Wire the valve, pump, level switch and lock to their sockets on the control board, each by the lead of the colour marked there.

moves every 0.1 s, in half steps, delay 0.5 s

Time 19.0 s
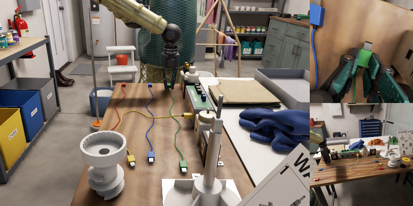C525 R523603521500600500600500498018e419489549

R497494417498568500500e533494484
R501502418498568500500e539498481
R504504419498568500500e544502477
R506510419498568500500
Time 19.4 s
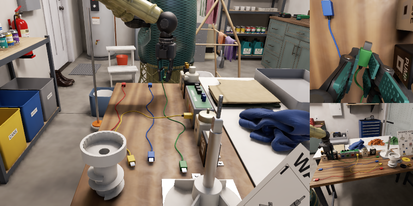C525 R517590508500600500593500463018e416485553

R510516420500566500500
R516524427500560500500
R518530436498552500500e551520472
R523534456498536500500
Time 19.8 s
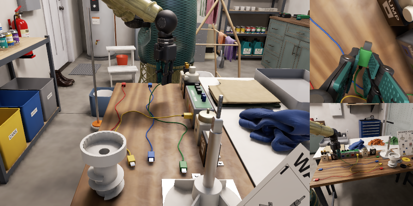C525 R515589491500600501563500422018e422483550

R525536476498520500500
R523528493498508500500
R516518500
R509508502
